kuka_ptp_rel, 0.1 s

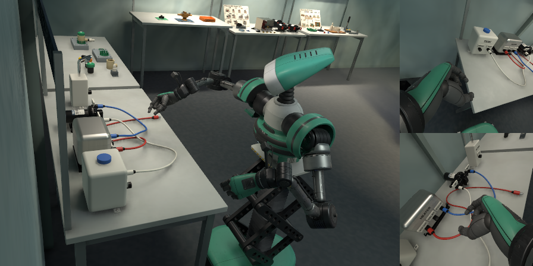R joints 62 78 -46 127 45 -81 141, 541 -321 190, 68 35 -64, 27 -94 -22, 21, tips 15 22 125, 15 72 125, 6 44 74, -10 40 66, -22 39 59. L joints 17 42 24 120 83 -92 43, 442 267 184, -7 -75 -65, -99 -3 14, 18, tips 15 -24 124, 15 -70 126, 6 -44 75, -10 -40 66, -21 -39 60. Torso joints 234. Base. Camera 1040 1113 918, -41 -78 -47, -91 40 13

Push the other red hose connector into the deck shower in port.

R: PTP_REL {A1 -0.38, A2 5.03, A3 0.63, A4 1.03, A5 3.72, A6 3.82, A7 -1.14}
R: GRIP(20.9)
L: PTP_REL {A1 1.59, A2 0.38, A3 -2.04, A4 -1.67, A5 1.94, A6 -0.91, A7 -2.92}
L: GRIP(18.5)
